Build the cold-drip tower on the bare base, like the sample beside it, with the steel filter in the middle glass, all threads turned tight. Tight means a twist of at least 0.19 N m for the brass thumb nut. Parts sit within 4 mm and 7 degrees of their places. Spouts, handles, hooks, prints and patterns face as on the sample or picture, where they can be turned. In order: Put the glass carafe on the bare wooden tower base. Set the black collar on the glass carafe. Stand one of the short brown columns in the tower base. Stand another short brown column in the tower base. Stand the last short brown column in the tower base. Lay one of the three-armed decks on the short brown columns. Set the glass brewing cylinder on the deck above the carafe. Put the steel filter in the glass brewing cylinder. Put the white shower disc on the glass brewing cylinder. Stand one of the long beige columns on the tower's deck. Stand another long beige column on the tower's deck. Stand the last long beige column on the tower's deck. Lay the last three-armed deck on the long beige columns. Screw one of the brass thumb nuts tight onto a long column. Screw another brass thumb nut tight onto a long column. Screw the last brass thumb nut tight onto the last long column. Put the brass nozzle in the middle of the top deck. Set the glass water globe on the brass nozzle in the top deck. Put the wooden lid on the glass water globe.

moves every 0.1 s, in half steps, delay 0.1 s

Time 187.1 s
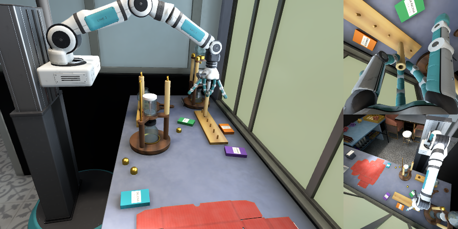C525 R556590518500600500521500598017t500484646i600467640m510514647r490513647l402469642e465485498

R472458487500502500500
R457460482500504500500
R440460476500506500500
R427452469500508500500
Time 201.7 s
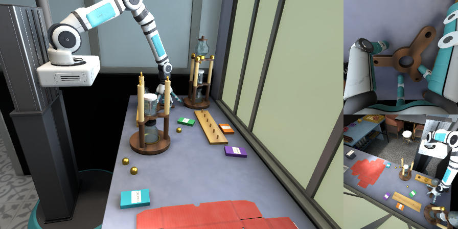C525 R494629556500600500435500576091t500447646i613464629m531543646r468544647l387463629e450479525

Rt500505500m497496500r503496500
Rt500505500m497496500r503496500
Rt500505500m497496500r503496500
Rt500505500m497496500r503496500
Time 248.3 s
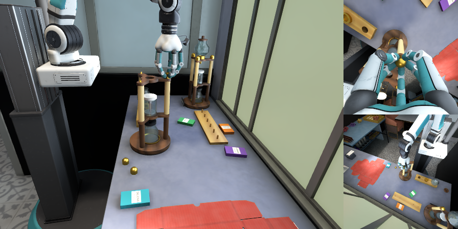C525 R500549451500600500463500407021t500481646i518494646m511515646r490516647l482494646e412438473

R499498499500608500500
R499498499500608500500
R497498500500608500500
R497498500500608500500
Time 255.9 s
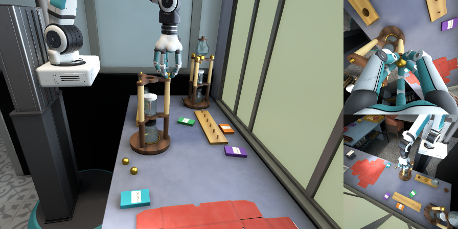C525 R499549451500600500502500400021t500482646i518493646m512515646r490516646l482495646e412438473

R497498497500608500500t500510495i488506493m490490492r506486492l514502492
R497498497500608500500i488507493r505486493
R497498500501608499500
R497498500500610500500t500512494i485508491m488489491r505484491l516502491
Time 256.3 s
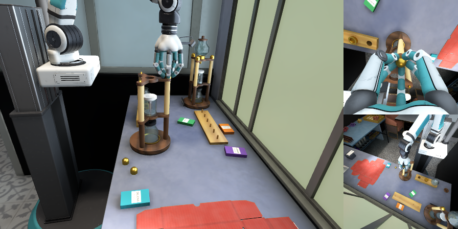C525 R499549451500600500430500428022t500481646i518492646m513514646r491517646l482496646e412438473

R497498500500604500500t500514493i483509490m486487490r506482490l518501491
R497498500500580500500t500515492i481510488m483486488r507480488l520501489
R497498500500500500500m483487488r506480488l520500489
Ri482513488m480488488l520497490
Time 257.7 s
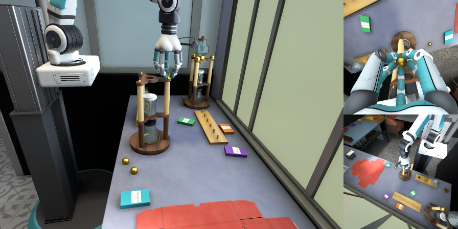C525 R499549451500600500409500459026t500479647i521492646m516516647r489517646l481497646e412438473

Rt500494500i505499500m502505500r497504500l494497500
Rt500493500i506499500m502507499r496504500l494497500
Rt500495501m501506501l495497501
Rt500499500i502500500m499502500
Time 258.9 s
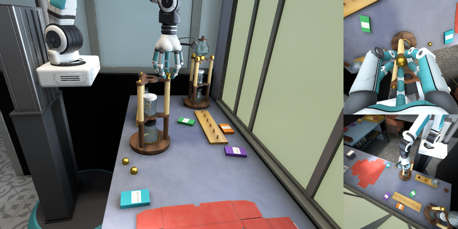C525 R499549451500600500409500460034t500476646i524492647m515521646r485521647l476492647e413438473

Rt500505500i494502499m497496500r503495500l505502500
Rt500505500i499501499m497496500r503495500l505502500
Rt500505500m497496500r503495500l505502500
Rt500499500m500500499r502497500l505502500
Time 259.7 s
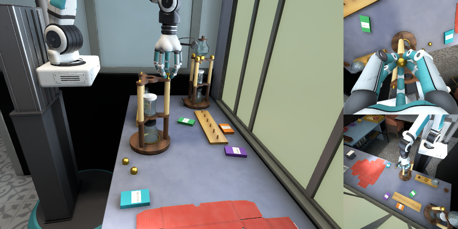C525 R499549451500600500409500460022t500481646i520494646m512516646r489514646l484495646e413438473

hold
Ri478507487
Rt500516491i477507487m486482487r513483487l520507487
Ri477507486m486481486r514482486
R499496499i476507486m485481486
Rt500517490i476507485m485480485r514481485l521507486
Rr515481485l522507486
Rt500518489i475507484m484479484r515481484l522507485
Ri474507484r516480484l523507484
R499496499500506500500i474507483m483478483r516479483
R499496499500514500500t500519489i473507483l524508484
R499494499500520500500t500519488m483478482r516479482l524508483
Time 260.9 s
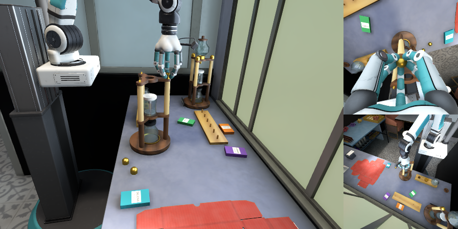C525 R499550451500600500407500462021t500482646i519494646m513516646r490514646l484495646e413438473

R499494499500524500500t500520488i472509481m481477481r517477481l526508482
R499496499501524499500m480478481l526507482
R497494500501522499500i472511481m478479481r515476481
R497494500500522500500r514475481l525505483
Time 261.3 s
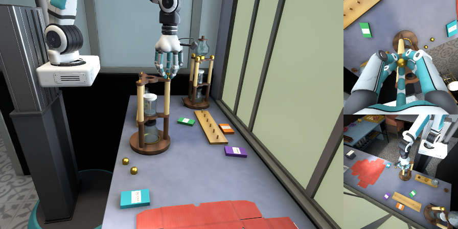C525 R500550451500600500403500476021t500482646i519492646m515514646r492516646l484497645e413438473

R497494500500524500500
R497494500500518500500t501520487i473514481m476480481r512475481l526502483
hold
Rt501520487i474517480m476480480r510474481l525500483
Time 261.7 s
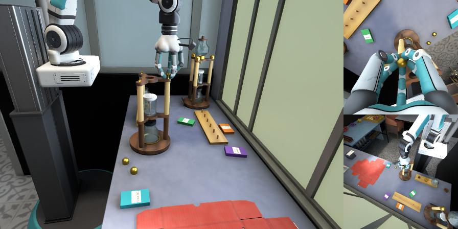C525 R499550451500600500400500491021t500482646i518490646m515514646r494516646l485498645e413438473

Rt501520488m475480480r509474482l525499484
hold
Rt501511494i485508492m488488491r506486492l513500493
Rt500500499i499500500m500499500r501500500l500501500
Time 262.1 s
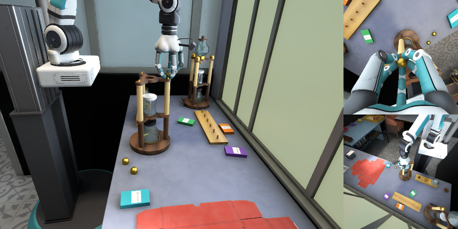C525 R499550451500600500400500491021t500482646i519491646m515515646r494516646l485497645e413438473

Rt500499500i500499500m501500500r500501500l499500500
Ri500500499m500501500
Rt500500499i500501499r499500499l500500499
Rt500500499i500501499m499501499r499500499l499499499
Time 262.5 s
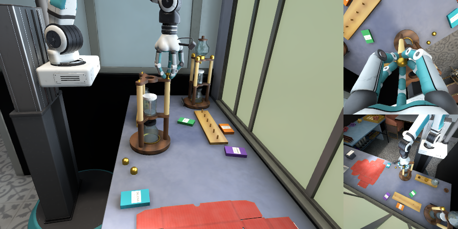C525 R500549451500600500400500491026t500480646i521489647m517516647r493518646l483497646e413438473

Rt500496499i504500499m501504499r496503499l495498499
Rt500493500i506501499m500506499r493505500l493496501
Rt500494501i506502500m500506500r494504501
Rt500497501i503502500m499503500r495502501l495497501
Ri499501501m499500501l498498501
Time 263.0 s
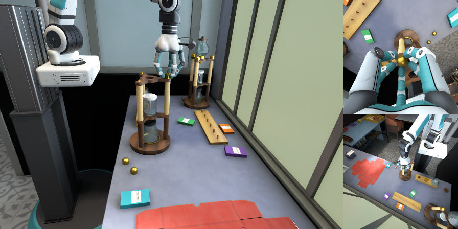C525 R500549451500600500400500491036t500474646i526490646m517521646r487521646l477494646e413438473

Ri498501500m499499500
hold
Rr499500500l500499500
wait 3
R499500499
hold
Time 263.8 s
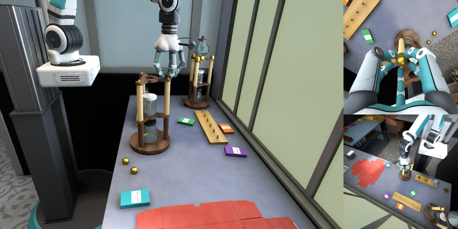C525 R499549451500600500400500491037t500473647i525492647m516521646r484522646l475492646e413438473

hold
hold
R497496500t500502499i498501499m499499499r501499499l502501499
R497490500t500505498i493502497m496495497r504495497l507502497
R497480500t500501500i499501500m499499500r500499500l501501500
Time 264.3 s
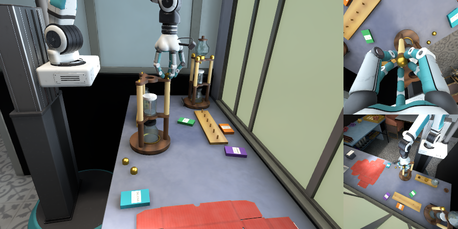C525 R499549451500600500400500491036t500474646i524492646m516521646r485521646l476492646e413438473

R499472499t500504499i494502498m496496498r503495498l505502498
R497466500t500507497i490504495m494492496r506492496l509503496
R499466499t500499500i502499501m501502501r499501501l497499501
R499478499t500496502
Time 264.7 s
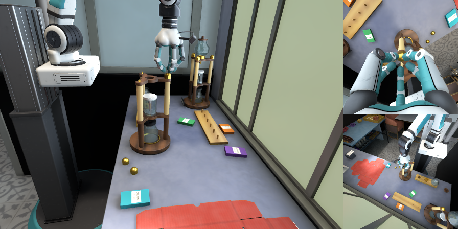C525 R499542451500600500400500491021t500480644i516495643m511515643r489515643l484495643e410438474

hold
Rm502503502r498503502
hold
R497496500t500498500i502499501m501502501r499502501l498499501
R496484498500494500500i503499500m501502500r498502500l497499500
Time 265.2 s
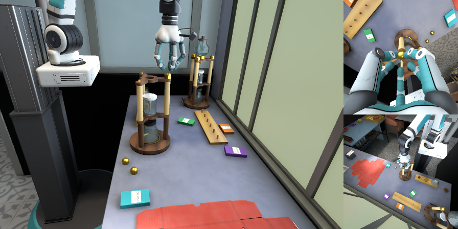C525 R500542451500600500400500491034t500475647i524492646m515521647r485520647l476492646e409437474

R493470495500484500500t500498500
R485458486500474500500
R476458476500464500500
R465470467500456500500
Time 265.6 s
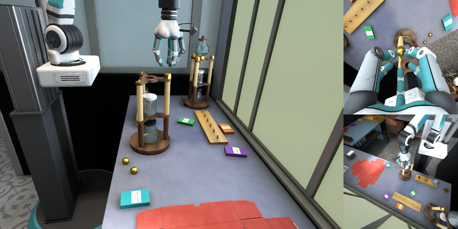C525 R498535449500600500403500477039t500473647i526491646m516522647r484522647l474491646e405436475

R457486458500450500500
R453498454500444500500
R451506452500440500500
R453508454500436500500
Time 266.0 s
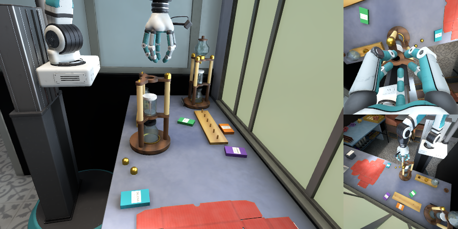C525 R489533440500600500418500442039t500473647i526491646m516523647r483522647l473491646e399435475

R454508455500436500500
R455506457500436500500
R457506458500436500500
R457508458499436501500
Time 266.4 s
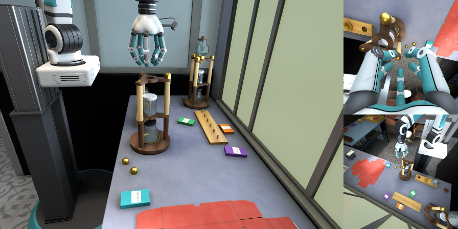C525 R480534432500600501448501414039t500473647i526491646m516523647r483522647l473491646e396435475

R457510458497434500500
R457514461500434500500
R460518461500436500500
R460528461500436500500
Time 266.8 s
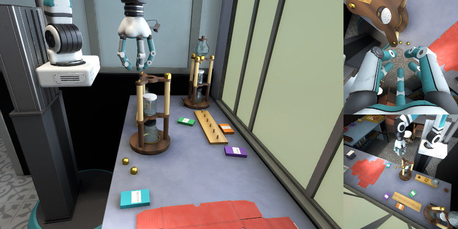C525 R470537423500600501500501400039t500473647i526491646m516523647r483522647l473491646e393435475

R461536463499436501500
R466550466499434501500
R470562470500432500500
R477580478500434500500
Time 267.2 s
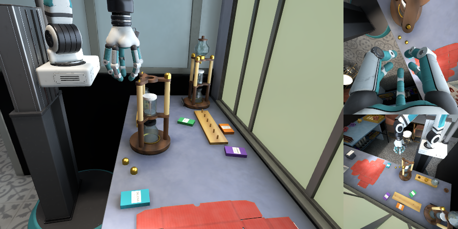C525 R463546415500600500546500411039t500473647i526491646m516523647r483522647l473491646e396435472

R485596486499440499500
R493614495497462500500
R499622499499486501500
R500628500
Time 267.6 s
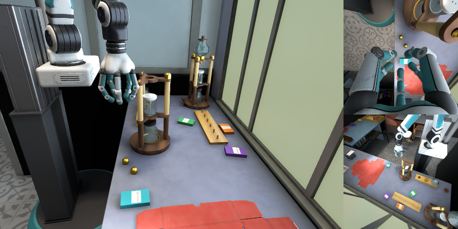C525 R460568412500600500574500433039t500473647i526491646m516523647r483522647l473491646e406438462

R500628500
R499626501
R499622501
R499608501
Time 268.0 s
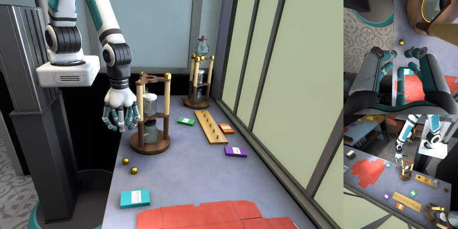C525 R460596412499600500574501433039t500473647i526491646m516523647r483522647l473491646e422449447

R499588501
R499562501
R499540501
R499518501
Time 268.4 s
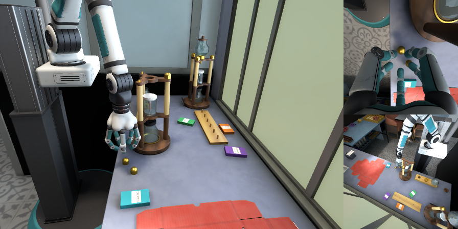C525 R460614412499600500574501433039t500473647i526491646m516523647r483522647l473491646e431458439

hold
hold
hold
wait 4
R500508503
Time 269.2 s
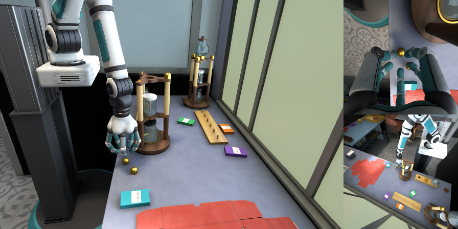C525 R460615412500600500574500433039t500473647i526491646m516523647r483522647l473491646e431458439

R501518501
R500530500
R501538499
R500542500
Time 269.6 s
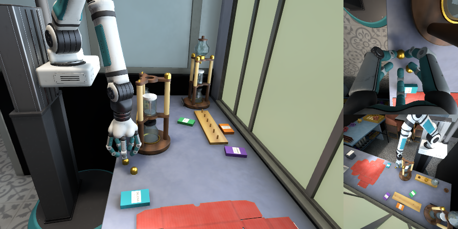C525 R460621412500600500574500432039t500473647i526491646m516523647r483522647l473491646e435463436

R500538500
R499528501500498497500
R499520501
R499510501500500500500
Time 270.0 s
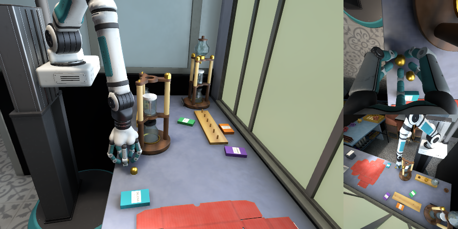C525 R461628412501600500574500433039t500473647i526491646m516523647r483522647l473491646e438468433

R499502501
hold
hold
R497500500t500503500i499501500m499498500r501499500l501500500
Rt500506499i496502500m497496500r503496500l504501500
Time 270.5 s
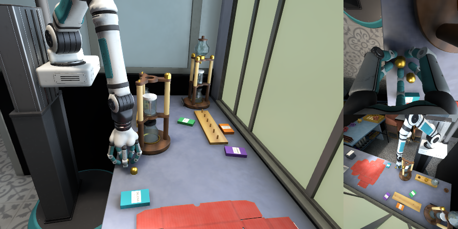C525 R461628412500600500574500433039t500473647i526491646m516523647r483522647l473491646e438469433

hold
Rt500505500i496501500m497496500r503496500l504501500
Rt500504500i495501500m497496500r503496500l504501500
Rt500504500m497496500r503496500l504501500
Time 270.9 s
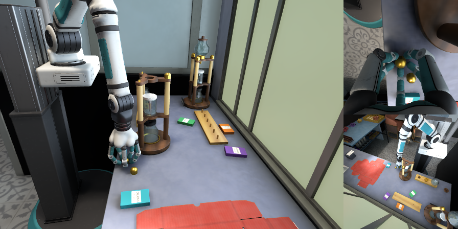C525 R460629412500600500574500433028t500479646i523493646m513518647r486518647l477492646e438469433

Rt500505500i495501500m497495500r503496500l504502500
Rt500499500i495502500m500499499r501500499l504502500
Ri498501500m500500499l504502500
Rt500504498i497501498m496495497r504495497l503501498
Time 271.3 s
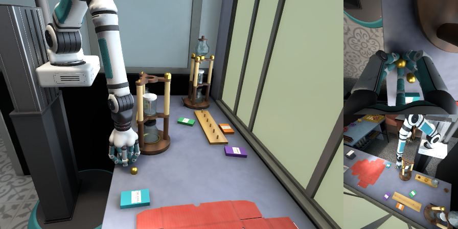C525 R460628412500600500574500433025t500480647i519493647m512517648r487517648l480494647e438469433

Rt500509496i491503495m492489495r507490495l508503495
Rt500513494i485505491m489485491r511485492l513504492
Ri484505491m489485491r511486491l514505492
Rt500512494
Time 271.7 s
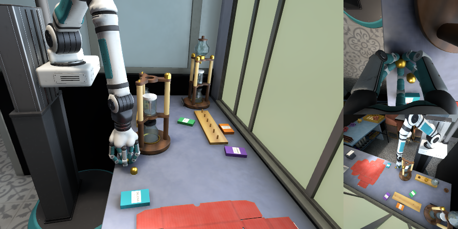C525 R460629412500600500574500433022t500481646i518494646m511516647r489515647l482494646e438469433

Ri485505492
R499496501
R499482501
R497462500
R497436500
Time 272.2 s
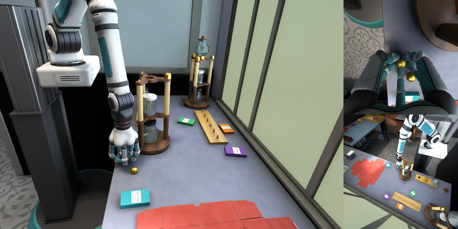C525 R460625412500600500574500433022t500482646i518494646m511516647r489515647l482494646e436466434

R499414501
R499392501
R499378501i486504492l512506493
R499370501
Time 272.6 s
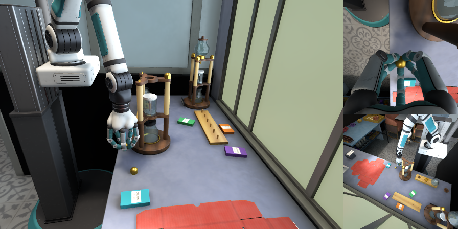C525 R460607412500600500574500433022t500482646i518494646m511516647r489515647l482494646e429455441

R499370501
R499376501
R499388501500498500500
R499406501500488500500t500512494i486503492m490485490
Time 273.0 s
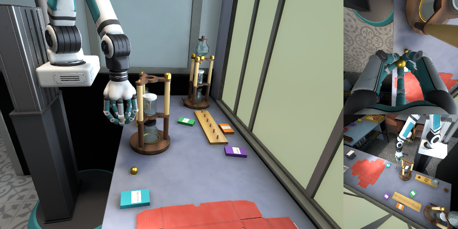C525 R460577412501600500575499433022t500482646i518494646m511516647r489515647l482494646e409440459

R500422503500474500500
R503432506501456501500
R502434511501440501500
R503438519500432500500
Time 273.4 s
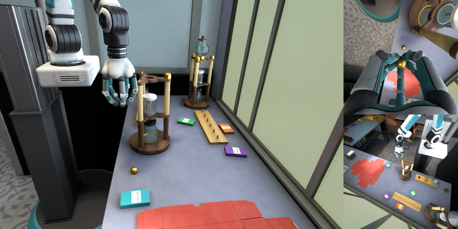C525 R460562414500600500591500459021t500481646i518494646m511515647r489515647l482494646e401436467

R504444523500432500500
R506450527500430500500
R507456532500430500500r510486491l511505494
R507462534500430500500
